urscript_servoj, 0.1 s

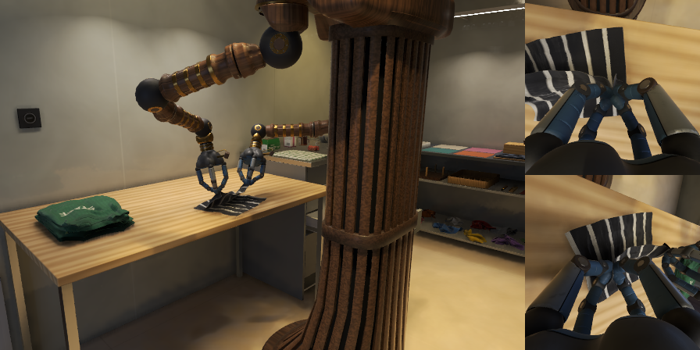R joints 52 51 -94 91 86 -80 -16, 586 -94 888, -27 53 -81, 65 72 25, 1, tips 0 -11 175, 10 2 174, -1 10 174, -10 -3 173. L joints 37 74 -111 97 84 -77 25, 573 116 889, -25 -3 -97, -77 61 18, 5, tips 0 14 174, 9 -1 172, -1 -11 172, -4 2 168. Torso joints 469. Base. Camera -679 1101 1319, 68 -70 -22, -71 -70 0
servoj([0.9052, 0.8867, -1.6326, 1.5817, 1.5076, -1.3958, -0.2735]) # right
rq_move(254) # right
set_thumb([0.000, -0.011, 0.175]) # right
set_index([0.010, 0.002, 0.174]) # right
set_middle([-0.001, 0.010, 0.174]) # right
set_ring([-0.010, -0.003, 0.173]) # right
servoj([0.6424, 1.2840, -1.9361, 1.6869, 1.4716, -1.3359, 0.4323]) # left
rq_move(249) # left
set_thumb([0.000, 0.014, 0.174]) # left
set_index([0.009, -0.001, 0.172]) # left
set_middle([-0.001, -0.011, 0.172]) # left
set_ring([-0.004, 0.002, 0.168]) # left
set_torso([0.469])
set_base([0.000, 0.000, 0.0000])

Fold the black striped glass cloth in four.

servoj([0.9322, 0.8691, -1.6441, 1.5752, 1.5149, -1.3954, -0.3270]) # right
rq_move(255) # right
set_thumb([0.000, 0.011, 0.158]) # right
set_index([-0.021, 0.000, 0.148]) # right
set_middle([0.000, -0.024, 0.146]) # right
set_ring([0.022, 0.000, 0.147]) # right
servoj([0.6437, 1.2812, -1.9619, 1.7210, 1.4393, -1.3066, 0.5004]) # left
rq_move(255) # left
set_thumb([0.000, -0.007, 0.159]) # left
set_index([-0.019, 0.000, 0.149]) # left
set_middle([0.000, 0.018, 0.150]) # left
set_ring([0.017, 0.000, 0.151]) # left
